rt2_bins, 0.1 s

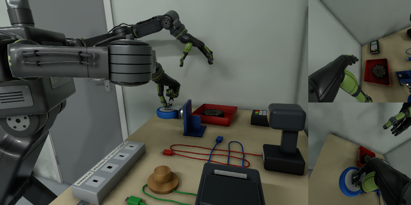R 478 90 117, 1 1 -100, 83 56 1, 6, tips 15 31 124, 16 59 126, 7 45 62, -10 43 56, -22 42 51. L 628 182 260, 0 -1 -100, -100 10 0, 96, tips 15 19 119, 21 -113 120, 4 -113 122, -13 -114 118, -28 -111 98. Base. Camera 375 -684 351, 6 96 -28, 99 -8 -8

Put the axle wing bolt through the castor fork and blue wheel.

0 128 128 128 128 128 128 228 128 126 128 127 130 128 128 128 128 128 128 128 128 128 128 128 128 128 128 128 128 0 128 128 128 128 128 128 128 128 128 128 128 128 128 128 128 128 128 128
